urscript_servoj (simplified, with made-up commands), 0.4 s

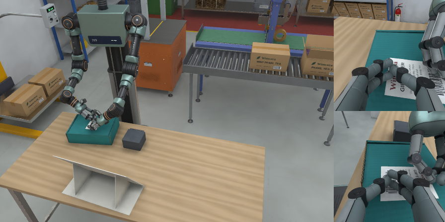R joints 2 0 81 54 -76 -11, 460 -51 105, 18 79 -59, 98 -9 17, 0, tips 0 -5 145, 12 5 146, -12 6 147. L joints 29 -9 42 50 -70 -14, 555 -45 105, 7 -81 -58, -100 -3 -7, 0, tips 0 9 144, 12 -2 146, -12 1 142. Torso joints 881. Base. Camera 1850 657 1297, -78 -11 -62, -12 99 -4
right: servoj([0.0278, -0.0044, 1.4220, 0.9509, -1.3233, -0.1866])
right: rq_move(255)
right: set_thumb([0.000, -0.005, 0.145])
right: set_index([0.012, 0.005, 0.146])
right: set_middle([-0.012, 0.006, 0.147])
left: servoj([0.5146, -0.1617, 0.7253, 0.8666, -1.2169, -0.2418])
left: rq_move(255)
left: set_thumb([0.000, 0.009, 0.144])
left: set_index([0.012, -0.002, 0.146])
left: set_middle([-0.012, 0.001, 0.142])
set_torso([0.881])
set_base([0.000, 0.000, 0.0000])

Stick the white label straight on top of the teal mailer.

right: servoj([0.0018, -0.0057, 1.4423, 0.9462, -1.3258, -0.1856])
right: set_thumb([0.000, -0.003, 0.145])
right: set_index([0.012, 0.004, 0.146])
right: set_middle([-0.012, 0.002, 0.146])
left: servoj([0.5438, -0.1581, 0.6687, 0.8752, -1.1961, -0.2627])
left: set_thumb([0.000, 0.008, 0.144])
left: set_index([0.012, -0.002, 0.145])
left: set_middle([-0.012, -0.007, 0.146])
set_base([0.000, 0.000, -0.0002])
